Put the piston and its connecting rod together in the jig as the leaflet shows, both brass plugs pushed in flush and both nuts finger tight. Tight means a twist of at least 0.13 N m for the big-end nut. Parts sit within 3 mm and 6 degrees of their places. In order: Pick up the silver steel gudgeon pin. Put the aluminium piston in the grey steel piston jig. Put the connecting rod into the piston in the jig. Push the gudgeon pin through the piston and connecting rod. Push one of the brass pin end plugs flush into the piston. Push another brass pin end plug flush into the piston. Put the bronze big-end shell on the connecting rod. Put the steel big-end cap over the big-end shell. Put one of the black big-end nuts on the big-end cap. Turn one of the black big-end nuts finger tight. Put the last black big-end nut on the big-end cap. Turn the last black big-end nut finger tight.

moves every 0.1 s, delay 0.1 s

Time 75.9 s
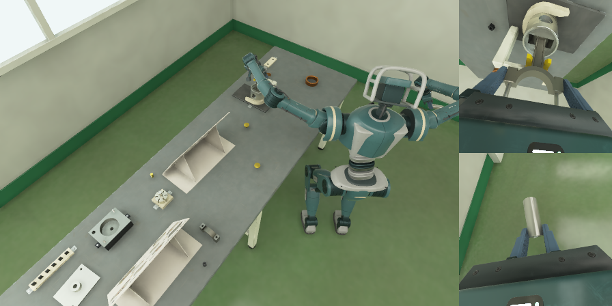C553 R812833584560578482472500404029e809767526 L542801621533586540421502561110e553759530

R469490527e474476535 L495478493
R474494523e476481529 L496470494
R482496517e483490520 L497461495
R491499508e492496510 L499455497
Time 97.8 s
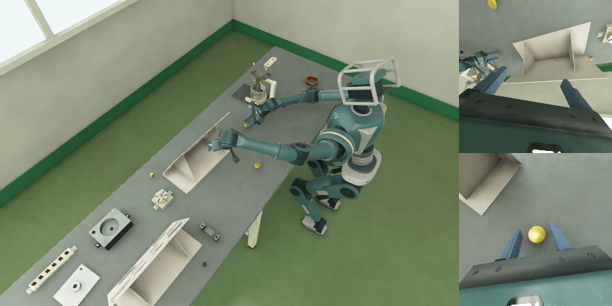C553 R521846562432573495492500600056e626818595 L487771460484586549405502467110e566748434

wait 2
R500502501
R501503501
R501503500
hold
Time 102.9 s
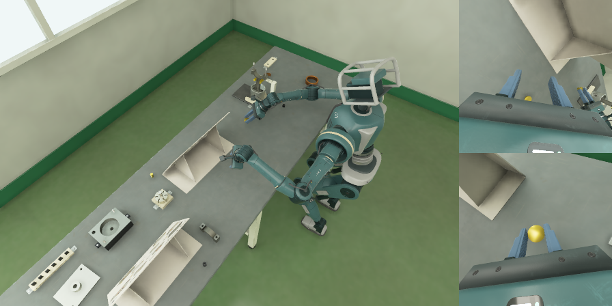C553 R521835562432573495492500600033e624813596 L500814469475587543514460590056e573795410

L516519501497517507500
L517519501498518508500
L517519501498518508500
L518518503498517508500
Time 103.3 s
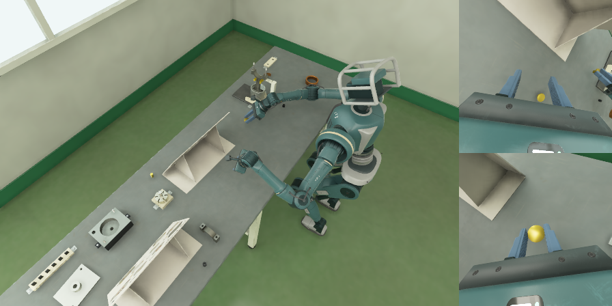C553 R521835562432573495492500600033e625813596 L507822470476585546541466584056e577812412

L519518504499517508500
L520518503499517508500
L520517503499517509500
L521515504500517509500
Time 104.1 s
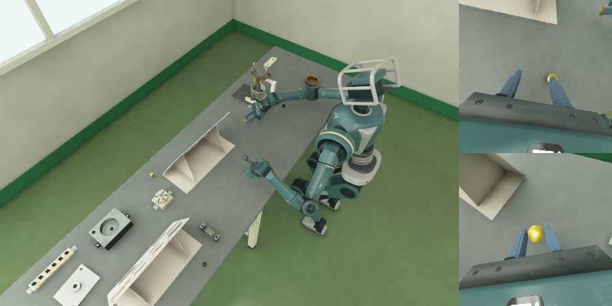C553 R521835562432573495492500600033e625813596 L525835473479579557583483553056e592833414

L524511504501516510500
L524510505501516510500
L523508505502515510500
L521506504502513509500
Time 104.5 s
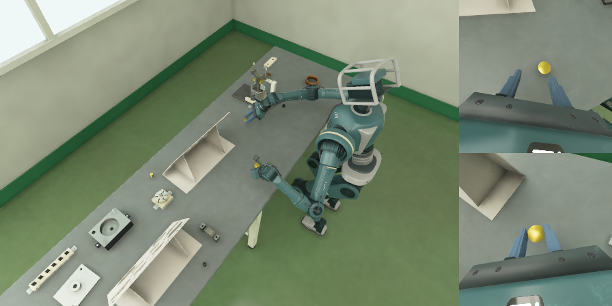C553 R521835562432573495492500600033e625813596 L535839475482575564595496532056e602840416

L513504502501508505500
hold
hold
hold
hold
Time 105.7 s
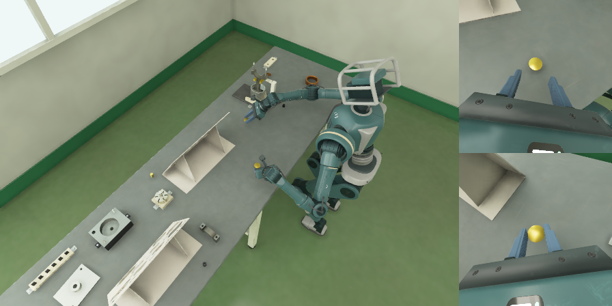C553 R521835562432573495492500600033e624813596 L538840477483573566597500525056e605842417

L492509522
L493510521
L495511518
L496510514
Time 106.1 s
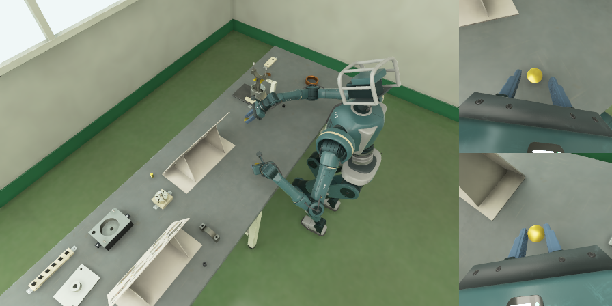C553 R521835562432573495492500600033e624813596 L536845485483573566597500525056e601842418

L497506507
L499502502
hold
hold
L500503500
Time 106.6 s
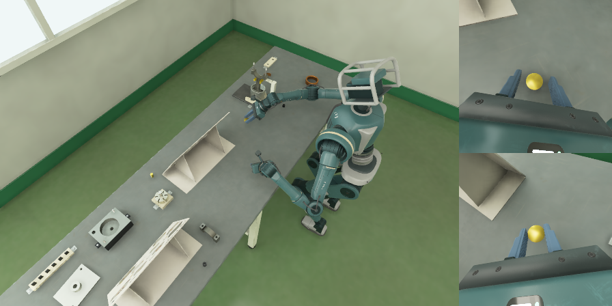C553 R521835562432573495492500600033e624813596 L535846487483573566597500525056e601842419

L501505500
L501504500
hold
hold
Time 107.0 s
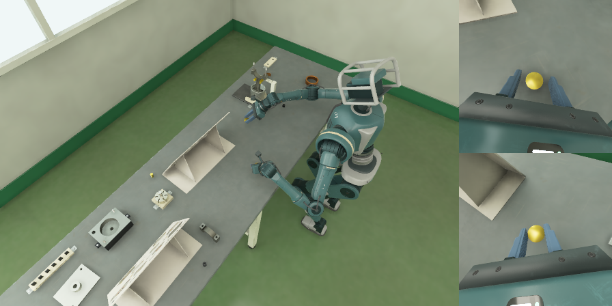C553 R521835562432573495492500600033e625813596 L535848487483573566597500525056e602843419

L500500500500500500469
hold
hold
hold
hold
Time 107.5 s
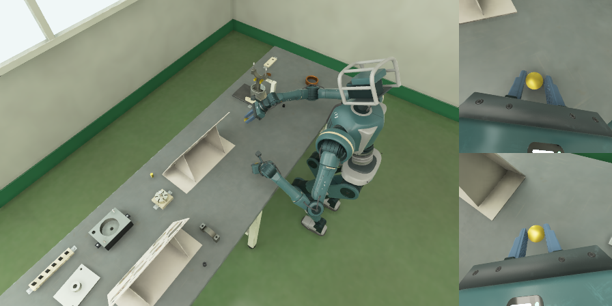C553 R521835562432573495492500600033e625813596 L535848487483573566597500525034e602843419

hold
L500494500
L500483500
L500475500
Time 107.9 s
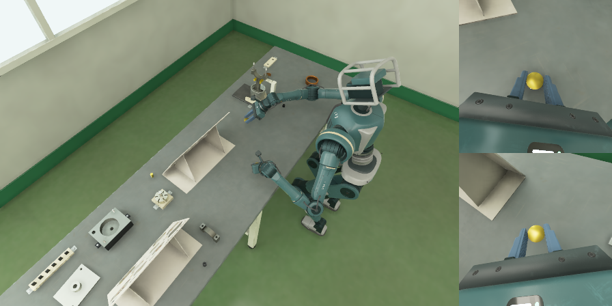C553 R521835562432573495492500600033e625813596 L535845487483573566597500525033e600842419

L501473500
L500479500
L500490500
hold
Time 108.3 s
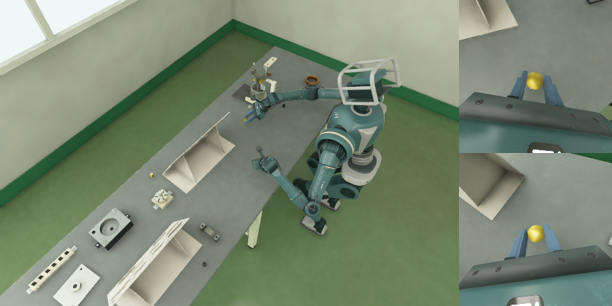C553 R521835562432573495492500600033e625813596 L535836487483573566597500525033e596839418

hold
R509492506498502500500 L499496511501496495500
R518483513495504499500 L498491523501492490500
R527474521493506499500e514503523 L498488530501490487500
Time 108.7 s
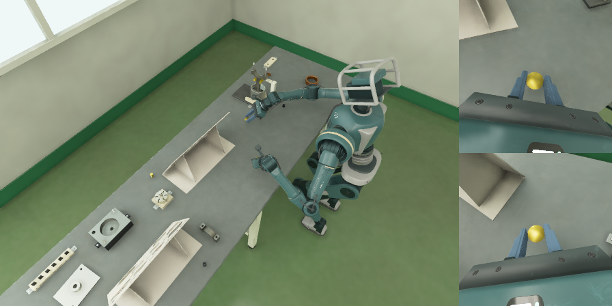C553 R525832564432573495495503600033e627813600 L535835492484574565595493531033e591837418

R533470525492507498500 L498489531502490486500
R536468528491508498500 L498490533503489485500e470487510
R535468530490509498500 L498491534502489485500e471488513
R535469531490509498500 L498492533502489485500
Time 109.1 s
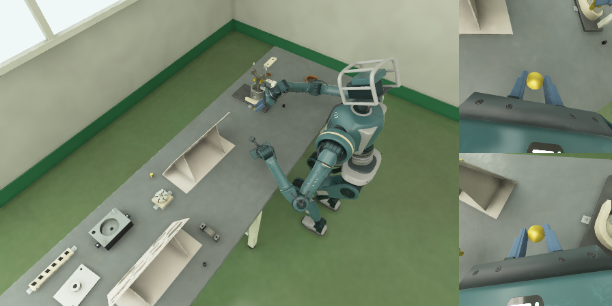C553 R538820574432573493505514599033e633814608 L534831504490575565587475543033e582832420

R535470532490509497500 L497492533502489485500
R535471534489509497500 L497494534503488485500
R533471535489509498500 L497495533503488485500
R533472536489509498500 L498496533503489485500e481505532
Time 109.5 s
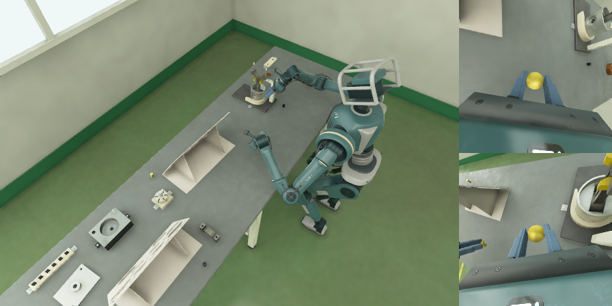C553 R552808587434574490518529594033e641812618 L533828519495576565571457555033e570827428

R533473537488510497500 L497496534502489485500e482506534
R532475538488510497500 L497497534502489485500e484505534
R532476539488510497500 L497497534502489485500e487504533
R531478541487511497500 L498497534502489485500e489504533
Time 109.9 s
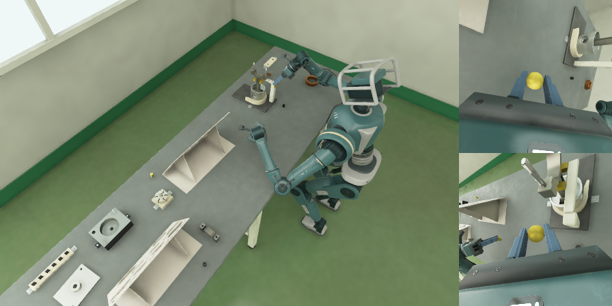C553 R568795604434574487534545583033e653809627 L532827535502575567547440565033e562830446

R530479543486511497500e524490516 L498498534502489485500e491503533
R528482543486511497500e528487517 L497499533502489485500
R526484543486512497500 L497499533502489486500
R523488542486512497500 L497499534502489486500
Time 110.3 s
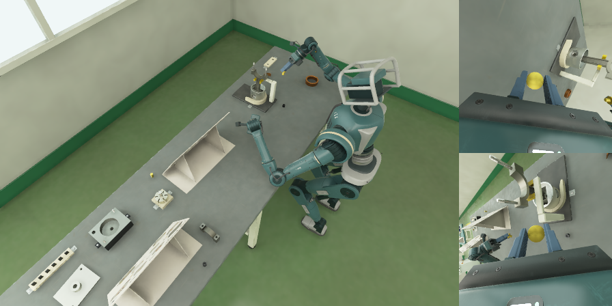C553 R581788623435574483549559565033e664805634 L532826550508572569522432570033e558831459

R520491540485512497500e523489510 L496499534502489485500
R517495538485512497500e522489509 L496500534502489485500
R514498536485512497500 L497500534502489485500
R509503533485511497500 L497501534502488485500
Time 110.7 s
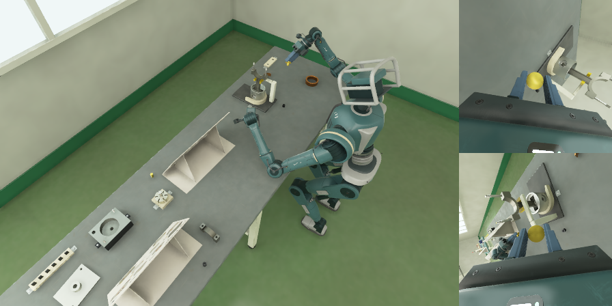C553 R588785639434572478561568540033e673802637 L531826564512569572495428570033e558830472

R506507530486511497500 L496502534502488485500
R502511526486511496500 L496502534502489486500
R498515523485512497500 L496503534502489486500
R493519518485512497500 L496505534502489485500
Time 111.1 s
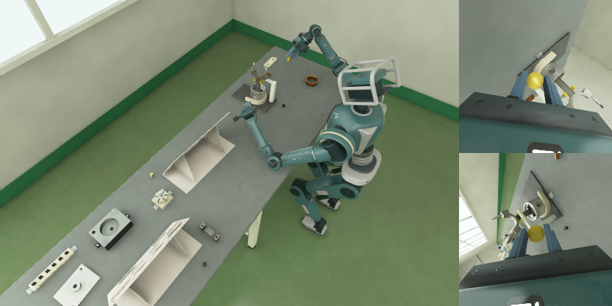C553 R590789649434570474568571518033e674802637 L530827577514565575471431566033e558830481

R490523514485511497500 L496506534503489485500
R485527508485511497500 L496507534502489485500
R482532504485511497500 L496508533502489486500e508498527
R477537498485511498500 L497508530502490487500
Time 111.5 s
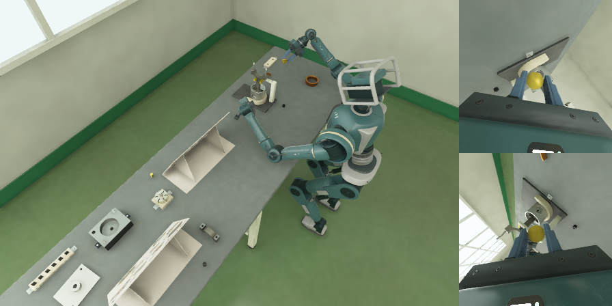C553 R585799654431566470571569490033e673805636 L529830592516560578446439558033e560828493

R473540493485510498500 L497508524502491489500
R470541487486509498500 L498504514501495494500
R468541483487509498500
R468539481488508498500
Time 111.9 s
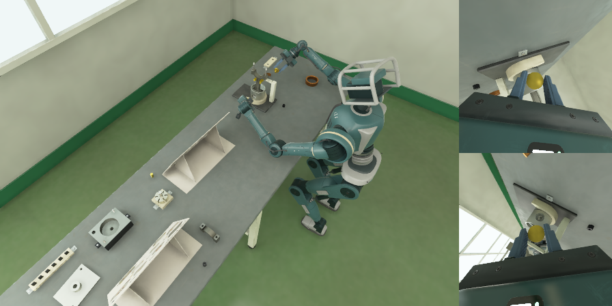C553 R571818650428561466570561463033e668816631 L528832601515557581434446551033e563827501

R470537480490507499500
R476530482493505499500
R483522486495504499500
R491511493497502500500
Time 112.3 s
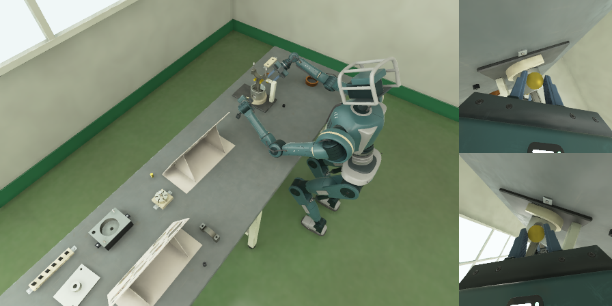C553 R561831643426558465567555450033e663823626 L528832601515557581434446551033e563827501

R497504498
hold
R500499500500500500500
L501500501
R496503498 L504504508
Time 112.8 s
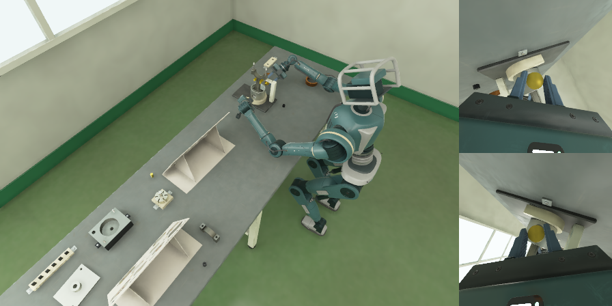C553 R560833642426557465567555449033e663823626 L528832601515557581434445551033e563827501

R491506496 L508508516
R490508496 L509510519499500500500
R491506497 L509508517
R495504498 L505504509
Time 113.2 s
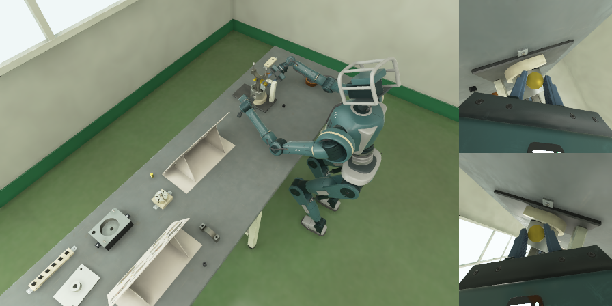C553 R557835641426557464567555449033e660823625 L531836607516558580434446552033e565827505

L502501503500501500500
hold
hold
R497501495e497504496 L504501505
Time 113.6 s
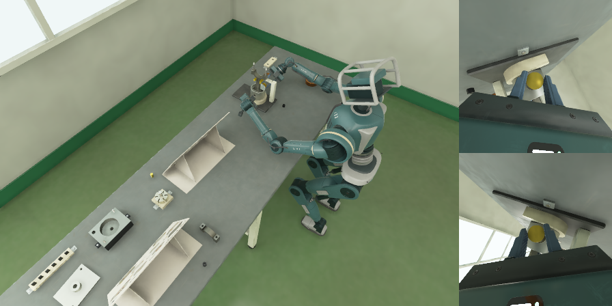C553 R556836641426557465567555449033e659824624 L532836608516558580434446553033e565826506

R494502489499501500500 L507502510
R494502488 L508502510
R495501492 L506501508500501499500
R495500494 L505500506
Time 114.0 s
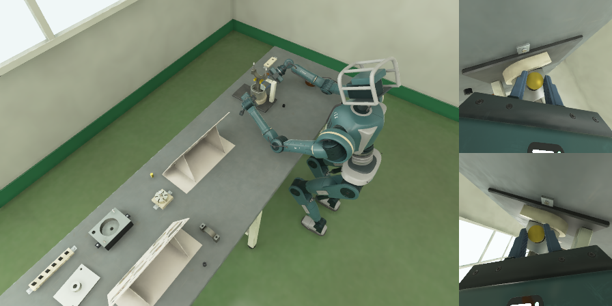C553 R554837637426557465566554448033e658826623 L535837611516558580434446553033e567826508

R496500494 L504500506
R496499494 L504500505
R496500495 L504500505
R497500497 L503500503
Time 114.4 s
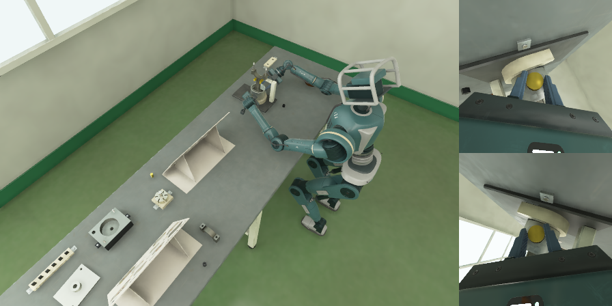C553 R552837635426557465566554448033e657826622 L537837614517558580434447553033e567825510

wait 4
L501500500
hold
hold
R500499499500500500510 L501500500500500500510
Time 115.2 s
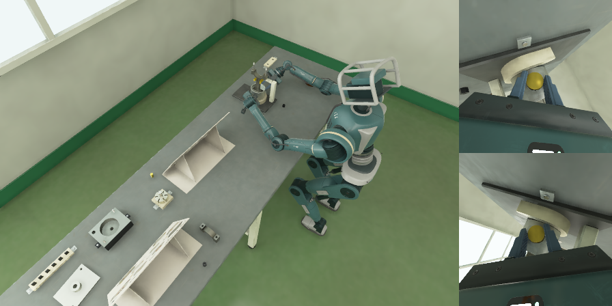C553 R551837634426557465566554448033e657826622 L537837614517558580434447553033e567825510

hold
R501500500
hold
R503501504 L497501496
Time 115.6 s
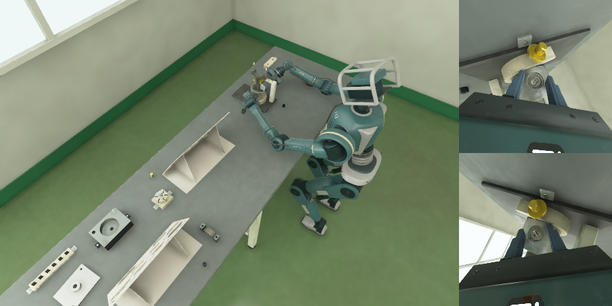C553 R551837634426557465566554448043e657826622 L538837614517558580434446553043e567826510

R507501511 L492501490
R509500512500500499460 L490501488500500501460
R505499507500500500460 L494500493500500501460
R501500502500500500460 L499500498500500500460
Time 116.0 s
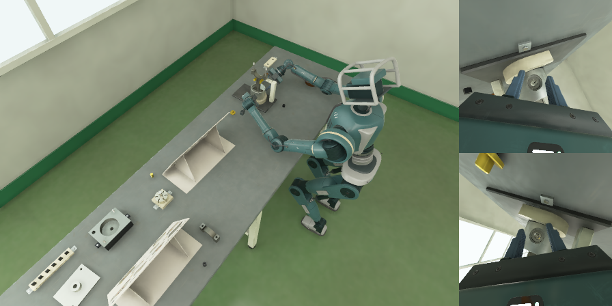C553 R554837638426557465567554448037e659825623 L535837611517558580435446553036e566826507

hold
hold
hold
hold
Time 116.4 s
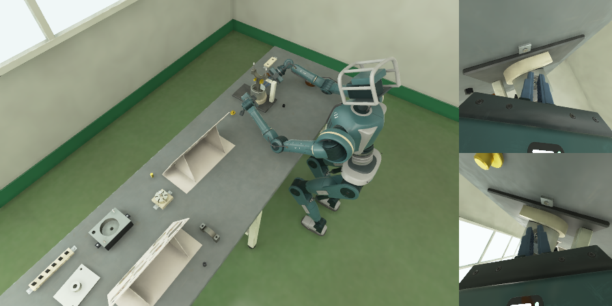C553 R554837638426557465567554448005e658825623 L535837611517558580434446553005e566826507

hold
R498500498 L501500502
R495500495 L504500506
R494501493 L505500508
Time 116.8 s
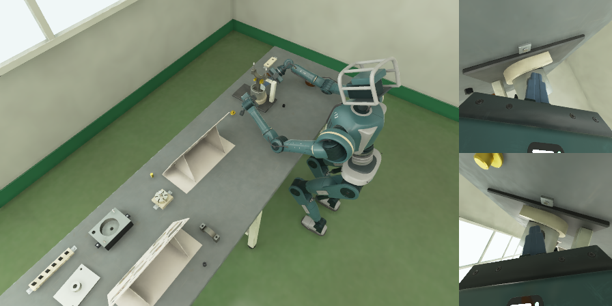C553 R553837637426557465566554448000e658825623 L535837611517558580434446553000e567826508

R495501494 L505500507
R496501495 L504501505
R496500495 L503501505
R496500495 L503500505
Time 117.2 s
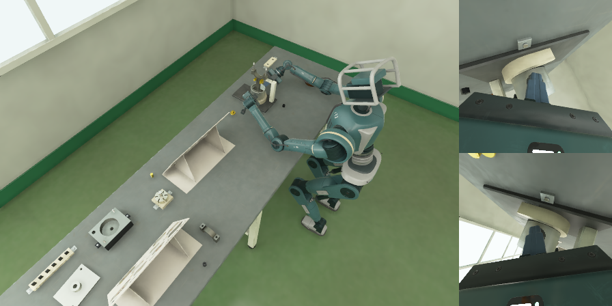C553 R551837635426557465567554448000e657825622 L537837614517558580434446553000e567826509

R496499495 L504499505
R498499496 L504500503
R500500497 L503500500
R502501498
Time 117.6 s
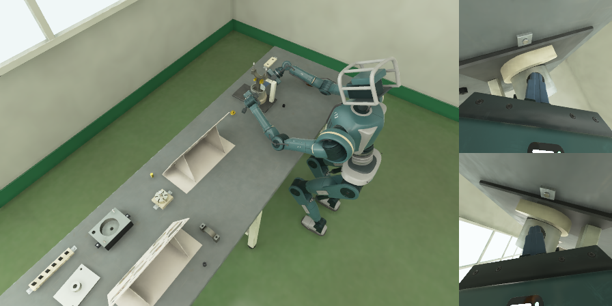C553 R550837633426557465567554448000e656825621 L539837616517558580435446553000e568825510

hold
hold
hold
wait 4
R504499507 L494499494
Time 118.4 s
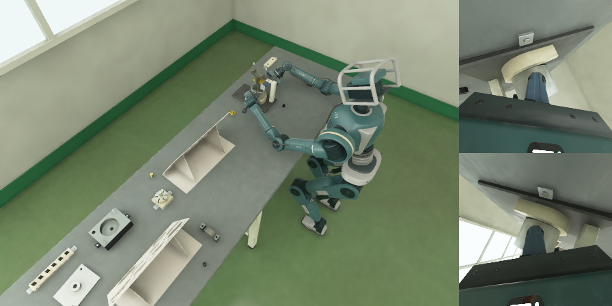C553 R550837633426557465566554448000e657826621 L539837616517558580434446553000e568826510

R508498515500500500540 L488498488500500500540
R512493520500500500540 L485493483500500500540
R513489519500500500540 L485488482500500500540e494498493
R513487518500500500534 L486486483500500500537
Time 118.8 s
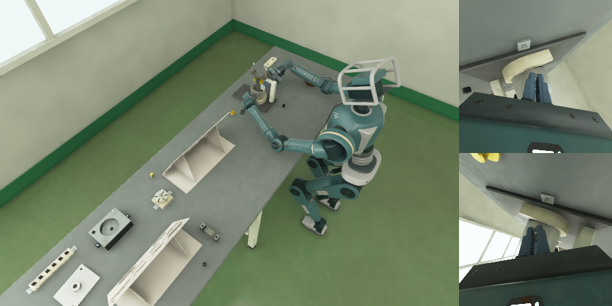C553 R554835639426557465566554448017e659824624 L534835610517558580434446553014e565825507

R511489514 L490489486
R506493508 L494494492
hold
R500500500 L500500500
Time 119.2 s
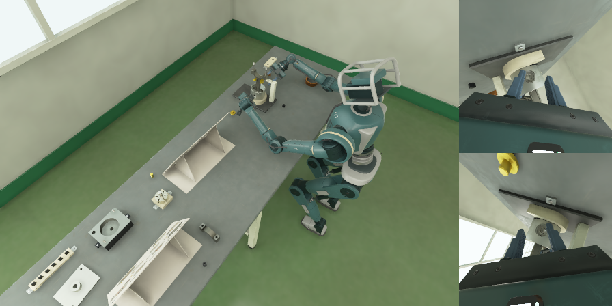C553 R558831643426557465566554448046e660822626 L530831606517558580434446553046e564824505

hold
R500501500501500500490 L500500500500500501490
R501502502507498499500 L498500499498501506500
R503503504513495499500 L496500498496503512500
